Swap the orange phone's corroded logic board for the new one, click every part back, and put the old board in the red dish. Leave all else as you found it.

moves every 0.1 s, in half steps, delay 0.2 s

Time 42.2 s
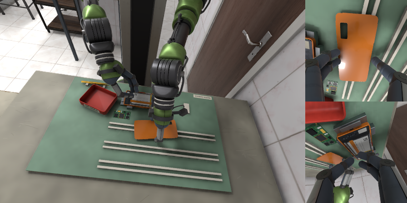C555 R492616338562578488532489594008t500487645i512512646m488512647e436549441 L517628307499600501506501400067t500543645i512458647m488459647e542546403

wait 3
L500494502
L500486502
L500474502
L498466502
L498464502
L498468502
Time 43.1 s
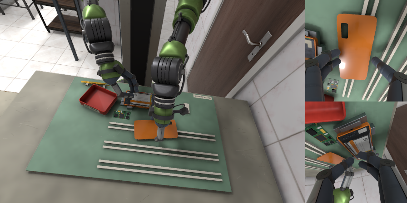C555 R492616338562578488532489594008t500487645i512512646m488512647e436549441 L517626307499600501506501400067t500543645i512458647m488459647e542547404

hold
hold
hold
hold
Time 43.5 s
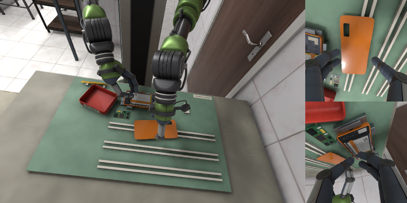C555 R492616338562578488532489594008t500487645i512512646m488512647e436549441 L517622307499600501506501400067t500543645i512458647m488459647e542547405

R502500502 L501498506500498500500t500496500i500504500m500504500
R506502501 L501498508500492500500t500488500i500512500m500512500
R508504500 L501498516500484500500t500488500i500512500
R508506500 L503496524500476500500t500497500i500503500m500502500
R509506502 L502496532500466500500t500496499i500503499m500503499
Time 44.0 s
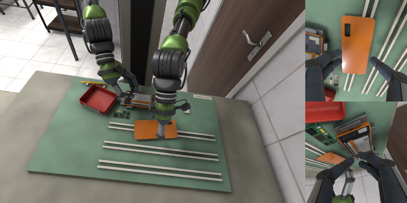C555 R493616338562578488532489594008t500487645i512512646m488512647e436549440 L517621308499600501508501400055t500536645i512464647m488464647e542547405

R509506502 L503494536500460500500t500497500i500504500m500504500
R509504502 L503494538500456498500t500497500i500503500m500503500
R508504500 L504494540500454498500t500495499i500505499m500505499
R510506500 L504494540500454498500t500499500i500502500m500502500
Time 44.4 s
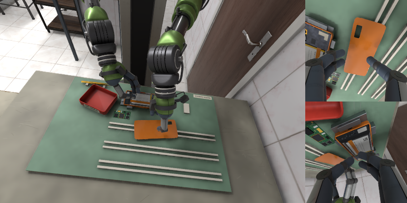C555 R494617338562578488532489594008t500487645i512512646m488512647e436549440 L517621313498600501527501404044t500531645i512469646m488470646e543548408

R510506500 L502494540500454500500t500497500i500503500m500503500
R510506500 L502494540500454500500t500502501i500499501m500499501
R508504500 L502496540500454500500t500497500i500502500m500502500
R508504500 L504494540500454498500t500501500i500499500m500499500
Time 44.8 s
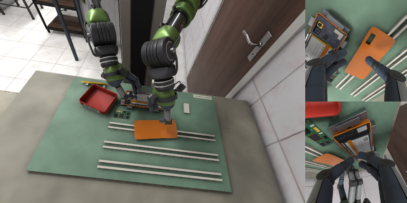C555 R496618338562578488532489594008t500487645i512512646m488512647e436549439 L518620319499600500551501414039t500528645i512472646m488472646e543548412

R509504502 L504494540500454498500
L502494542502454498500i500499500m500499500
R502502502 L504496542502454500500
L502494542502454500500
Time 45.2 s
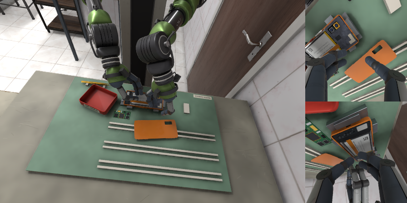C555 R497619338562578488532489594008t500487645i512512646m488512647e436549438 L518619325499600500572500430040t500529645i512472647m488472646e543549414

L502494540500454500500
L502494540500454500500
L504496540500454500500
L504496540502454500500
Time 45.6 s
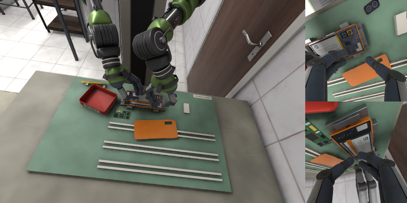C555 R497619338562578488532489594008t500487645i512512646m488512647e436549437 L519619332499600500587500451040t500529645i512472647m488472647e543549416

L504494540502454498500
L503494538502458498500
L502496532500464500500
L501498526500474500500
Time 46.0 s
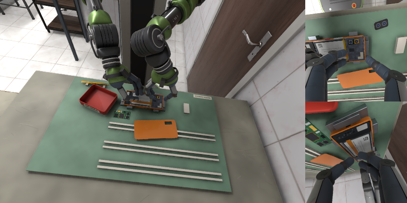C555 R497619338562578488532489594008t500487645i512512646m488512647e436549437 L519618337500600500596500473040t500529645i512472647m488472647e544549417

L501498518500482500500
hold
hold
hold
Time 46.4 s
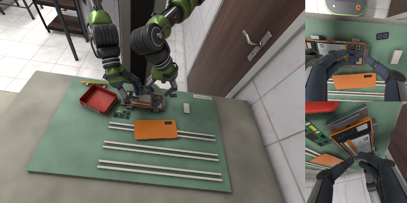C555 R497619338562578488532489594008t500487645i512512646m488512647e436549437 L519618342500600500600500491040t500529645i512472647m488472647e544549418

hold
R500508502 L498508502
R500516502 L498518502
R502524502 L500528502
R502526502 L500534500500498500500
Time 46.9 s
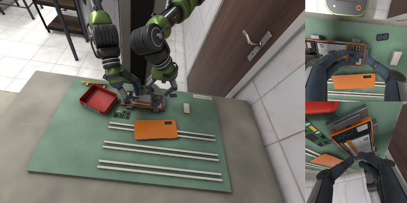C555 R497620338562578488532489594008t500487645i512512646m488512647e436549437 L519618342500600500600500491040t500529645i512472647m488472647e544549418

R501526504 L500530500
R501522504 L500524500
R501520506 L500518502
R501518506 L500514502
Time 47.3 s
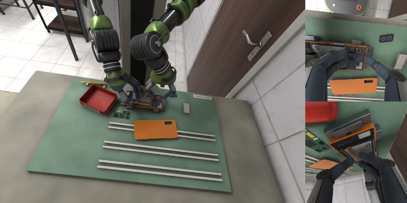C555 R497624338562578488532489594008t500487645i512512646m488512647e437549436 L519623342500600500600500492040t500529645i512472647m488472647e544549417

Ri500500501
hold
hold
Ri500501503
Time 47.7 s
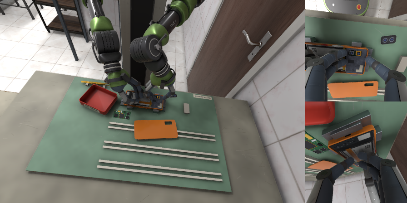C555 R498625338562577488532489594008t500487645i512511645m488512647e437549435 L519626342500600500600500492040t500529645i512472647m488472647e543549416

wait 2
Ri500501503
hold
Ri500502503 L502500498
Ri500502504
hold
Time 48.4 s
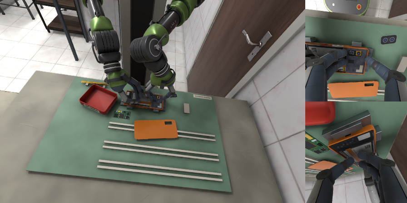C555 R498625338562577488532489594008t500487645i512511646m488512647e437549435 L519626342500600500600500492040t500529645i512472647m488472647e543549416

L500500498
Ri500503503
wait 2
Lt500490500i500510500m500510500
Ri500504503
Li500509500
Lt500491500i500507500m500507500
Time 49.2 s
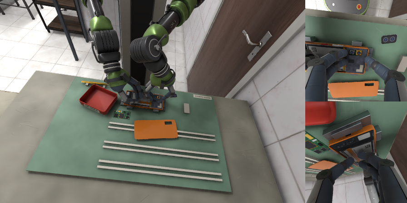C555 R497625338562577488532489594008t500487645i512511647m488512647e437549436 L519626342500600500600500492033t500525645i512475647m488475647e543549416

Lt500486499i500512498m500512498
Ri500505503 Lt500483498i500515497m500515497
Lt500480495i500517495m500517495
Lt500475491i500518494m500518494
hold
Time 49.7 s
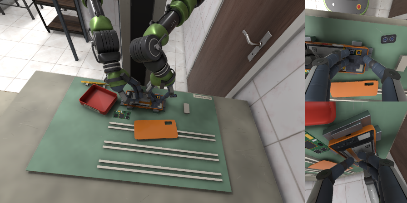C555 R498625338562577488532489594008t500487645i512511647m488512647e437549435 L519625342500600500600500492030t500524648i512478649m488477649e543549416

Ri500505503
Lt500493497m500513496
Lt500491495
Ri500506503 Lt500490494
Lt500486493
Lt500479492
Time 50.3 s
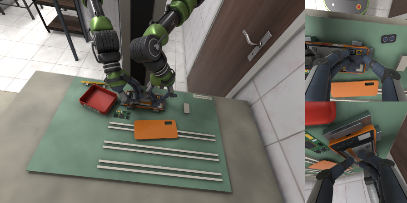C555 R498625338562577488532489594008t500487645i512512646m488512647e437549435 L519625342500600500600500492029t500525647i512479648m488479648e543549416

L504502499500500500500t500478492i500510497m500508498
L504502499500500500500
L504500499500500502500t500479493
hold
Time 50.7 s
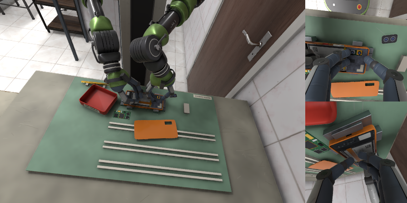C555 R498625338562577488532489594008t500487645i512512646m488512647e437549435 L519626342500600500600500492030t500526646i512479648m488479648e543549416

Ri500506504 L502500500500500502500t500480494i500513496
L500500500500500502500i500508498m500511497
L500500500501500504500
L500500500
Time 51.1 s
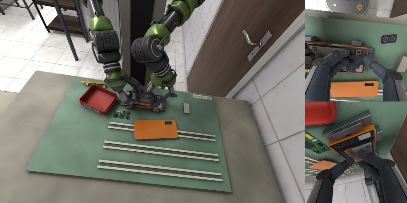C555 R498625338562577488532489594008t500487645i512512646m488512647e437549435 L520625342498600500600502492030t500524646i512477649m488477649e543549416

L500500500499500504500
L500500500499500504500
L498500500501500506500
L498500500t500493500
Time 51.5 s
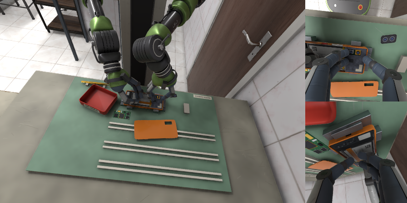C555 R498625338562577488532489594008t500487645i512512646m488512647e437549435 L520625342497600500600503492029t500523646i512477649m488477649e544549417

Ri500507505 L498500500501500504500t500490499
Lt500486498m500509498
Lt500482496
Lt500479494
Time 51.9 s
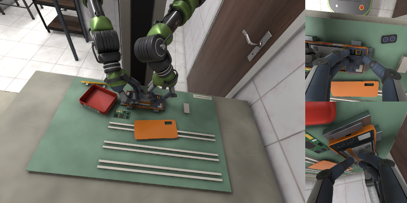C555 R498625338562577488532489594008t500487645i512512646m488512647e437549435 L520625342495600501600505492029t500524647i512478649m488478649e544549417

Lt500477492i500507498
Ri500508504
hold
Lt500497498i500507498m500508498
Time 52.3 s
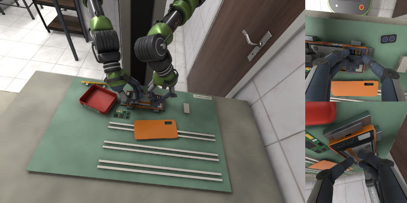C555 R497625338562577488532489594008t500487645i512511647m488512647e437549436 L520625342495600500600505492028t500522648i512477649m488477649e544549417

Lt500499499i500503499m500504499
Ri500509504 Lt500501500i500499500m500499500
Lt500501500i500497500m500497500
Lt500502500i500495500m500495500
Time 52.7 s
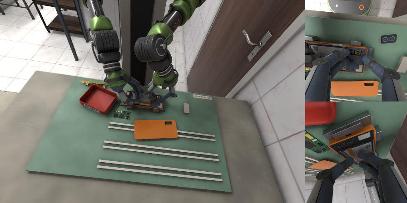C555 R497625338562577488532489594008t500487645i512511647m488512647e437549436 L520625342495600500600505492029t500524647i512478649m488477649e544549417

Lt500503500i500494500m500494500
Lt500506499i500496499m500494499
Ri500508503 Lt500504499i500499499m500499499
Lt500503498i500502498m500502498
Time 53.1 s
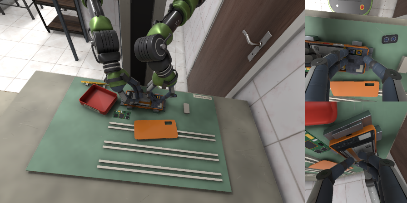C555 R497625338562577488532489594008t500487645i512512647m488512647e437549435 L519625342494600500600506492034t500525647i512473649m488474649e544549417

Lt500499499
Lt500498500i500502499
Ri500508504 Lt500498500m500501499
Lt500498500m500501500
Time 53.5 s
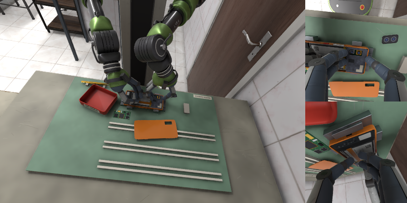C555 R497625338562577488532489594008t500487645i512512646m488512647e437549435 L520625342494600501600506492038t500528645i512474647m488474647e544549417

L500498500
L500496500500500498500
L498494500499500496500
L498496500499500494500
L496498501499500492500
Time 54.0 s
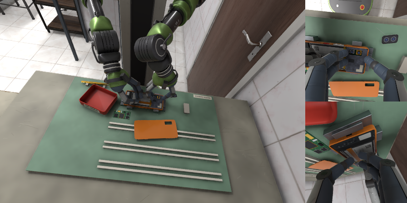C555 R497625338562577488532489594008t500487645i512512646m488512647e437549435 L519625342494600501600506492035t500526645i512474647m488475647e544549417

L498502500500500492500
L498504500
L500508500
L500506500500500498500
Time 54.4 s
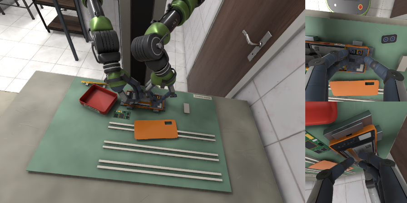C555 R497625338562577488532489594008t500487645i512512646m488512647e437549435 L519625342498600500600502492035t500526645i512474647m488475647e544549417

hold
Ri500508505 L500502500
hold
hold
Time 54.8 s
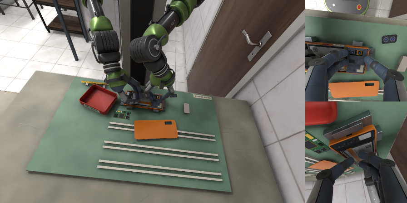C555 R497625338562577488532489594008t500487645i512512646m488512647e437549435 L519625342500600500600500492035t500526645i512474647m488475647e543549416

hold
Ri500508504
Lt500499500
Lt500499500i500506500m500505500
Lt500499500
Lt500500499m500505500
Lt500498500i500501500m500501500
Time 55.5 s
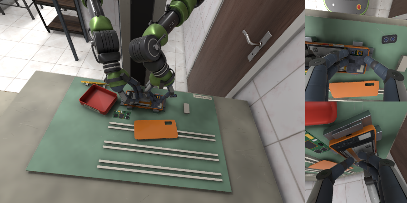C555 R497625338562577488532489594008t500487645i512512647m488512647e437549435 L519625342500600500600499492033t500527646i512477647m488476647e543549416

Lt500495499i500502499m500503499
Lt500493499i500504499m500504499
Lt500493498i500505498m500505498
L500500500t500493498m500505498
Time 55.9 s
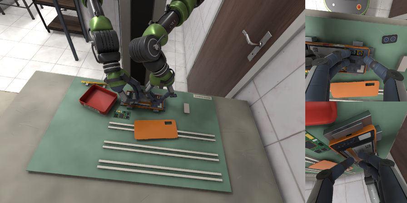C555 R497625338562577488532489594008t500487645i512512647m488512647e437549435 L519626342500600500600500492028t500525645i512480647m488479647e543549416

Lt500492498i500506498m500506498
hold
L500498498
L500496498
L500494500
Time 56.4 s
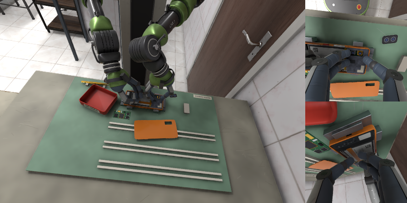C555 R497625338562577488532489594008t500487645i512512647m488512647e437549435 L519626342500600500600500492027t500524645i512480646m488480646e543549416

Ri500509503 L500492500
L500484500
L502472500
L504462499
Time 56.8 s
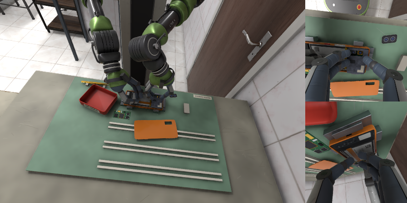C555 R497625338562577488532489594008t500487645i512512646m488512647e437549435 L518625342500600500600500492027t500524645i512480646m488480646e543549416

Ri500508504 L504460501
L504466501
hold
Ri500508505 L502490500
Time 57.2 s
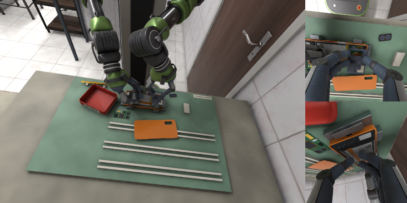C555 R498625338562577488532489594008t500487645i512513646m488512647e437549435 L519619342500600500600500492027t500524645i512480646m488480646e544549417

hold
hold
hold
hold
Ri500508504 L512502500500504500500
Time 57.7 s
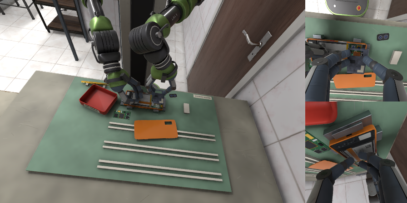C555 R497625338562577488532489594008t500487645i512512646m488512647e437549435 L519617342500600500600500492027t500524645i512480646m488480646e544549417

L524502497500506500500
L550504495500512500500t500491497i500507498m500507498
L571506490500518500500
L597510488500526500500
L615512484500530500500
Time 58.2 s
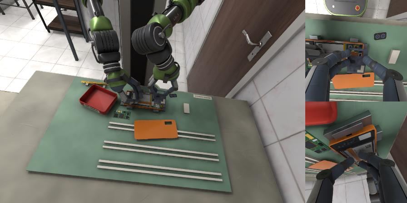C555 R497625338562577488532489594008t500487645i512512647m488512647e437549435 L522617342500600500599500489027t500524645i512480646m488480646e545549419

L625512484500534500500
L631512483498534500500
L631510483498534500500
L629512484498534498500
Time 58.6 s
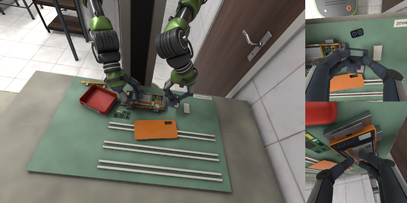C555 R497625338562577488532489594008t500487645i512512646m488512647e437549435 L539619339500600501596501474027t500523645i512480647m488479646e548550425

L615514486500532498500
L595520488500526498500
L564532492500518498500
L538544495
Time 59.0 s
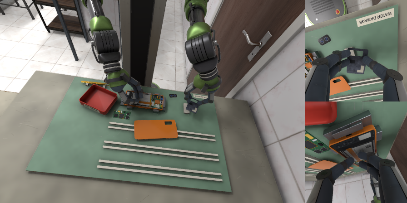C555 R497625338562577488532489594008t500487645i512512646m488512647e437549435 L557620337499600500591501458027t500523645i512480647m488479646e549549429

L516544497
L506534499
L502524500
L500516500
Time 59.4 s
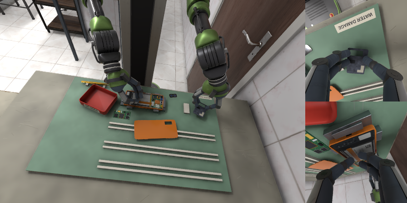C555 R497625338562577488532489594008t500487645i512512646m488512647e437549435 L568627336500600501586501449027t500523645i512480647m488479646e549550428

L500510500
hold
hold
hold
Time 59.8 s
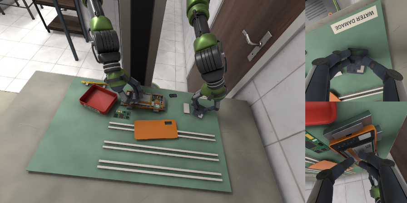C555 R497625338562577488532489594008t500487645i512512646m488512647e437549435 L568630336500600500586500449027t500523645i512480647m488479646e549550427

hold
Lt500495499i500504499m500504499
Lt500501500i500498500m500498500
Lt500504501i500494500m500494500
Lt500505501i500493500m500493500
Li500493500m500493500
Li500495500
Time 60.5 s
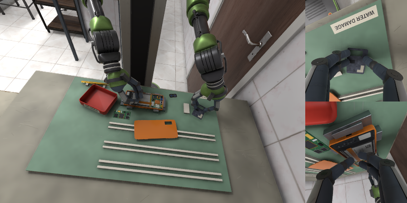C555 R497625338562577488532489594008t500487645i512512646m488512647e437549435 L568630336500600500586500449029t500524645i512478647m488478646e549550427

Lm500497500
hold
hold
Lm500501500
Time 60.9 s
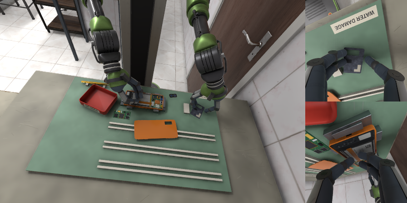C555 R497625338562577488532489594008t500487645i512512646m488512647e437549435 L568630336500600500586500449040t500528646i512471647m488471647e549550427

L500498500i500501500
L500494500
L500488500m500502500
L502482500i500501500
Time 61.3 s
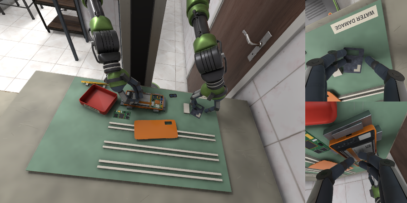C555 R497625338562577488532489594008t500487645i512512646m488512647e437549435 L568630336500600500586500449040t500528646i512471647m488471647e549550427

L502472500i500501500m500502500
L502462500i500501500
L500462500i500501500
Ri500509505 L500468500
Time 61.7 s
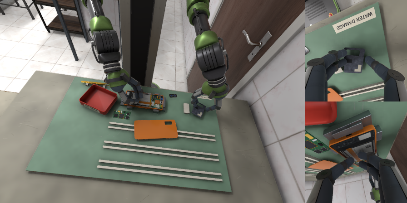C555 R497625338562577488532489594008t500487645i512512646m488512647e437549435 L568627336500600500586500449039t500528646i512472647m488472647e549550428

Li500501500m500501500
hold
Ri500509504
Lm500499500
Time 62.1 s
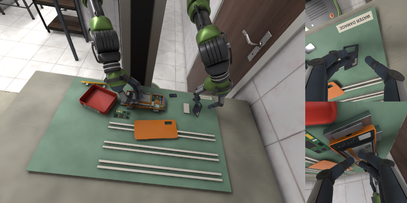C555 R497625338562577488532489594008t500487645i512512647m488512647e437549435 L568622336500600500586500449038t500528646i512473646m488473647e549549429

hold
Li500499500
L496500501500498500500t500494500i500505500m500505500
L486498501500494500500
L466498504500488500500
L442496507500482500500t500494500i500505500m500505500
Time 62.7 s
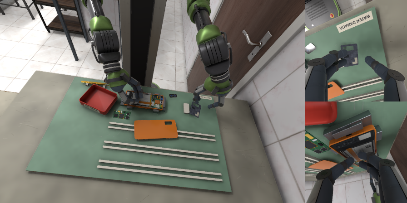C555 R497625338562577488532489594008t500487645i512512647m488512647e437549435 L568622336500600500586500449038t500528646i512473646m488473647e549549429

L419494511500474498500t500494500i500505500m500505500
L395494516500468498500i500505500m500505500
L381492517500462498500t500494500i500505500m500505500
L373492518500460498500t500494500i500505500m500505500
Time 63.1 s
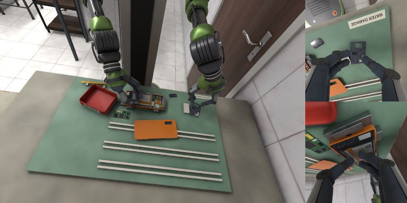C555 R497625338562577488532489594008t500487645i512512647m488512647e437549435 L562621337500600500589500455024t500521646i512479646m488479647e549549429

L371492518500458498500t500494500i500505500m500505500
L371492518500458498500i500505500m500505500
L377494519500460500500i500505500m500505500
Ri500509504 L389494517500464500500t500496498i500502499m500503499
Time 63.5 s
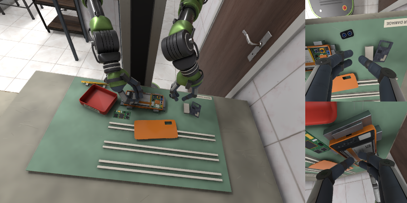C555 R497625338562577488532489594008t500487645i512512647m488512647e437549435 L540620340502600499597497477010t500513646i512486647m488485647e548550424

L411494513502472500500t500499500i500502500m500502500
Ri500509504 L435496510502480500500
L460496506502488502500t500501501
L480498504500492502500t500501500m500501500
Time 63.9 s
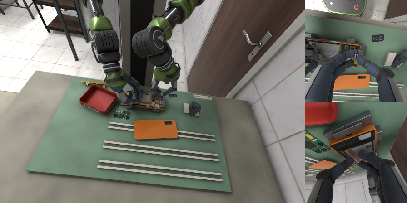C555 R497625338562577488532489594008t500487645i512512647m488512647e437549435 L521619343504600499600496498002t500509645i512490646m488490646e544549417

L494500501
hold
hold
hold
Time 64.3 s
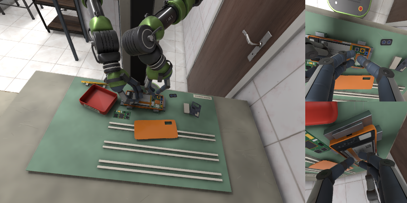C555 R497625338562577488532489594008t500487645i512512647m488512647e437549435 L516618343504600500600496504003t500510645i512490647m488490647e542549415

hold
L502508500
L502518500
L502530500
L500538500500502500500
